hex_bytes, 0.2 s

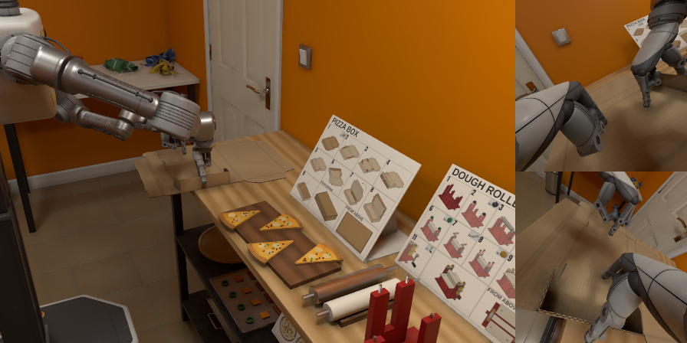R -198 784 1556, 4 98 -17, -16 18 97, 72, tips 8 -12 132, 17 104 137, 6 47 80, -11 43 71. L -281 757 1707, 38 91 -13, -90 34 -28, 0, tips 23 -48 86, 18 -54 135, 7 -47 80, -11 -43 71. Base. Camera 810, 0 44 90, 100 0 0

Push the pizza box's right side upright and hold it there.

8048057FD8008008004F48028128058038287F48008008008008008006F386E74380D87364CFFF800800800800800800800800800800800800800800800
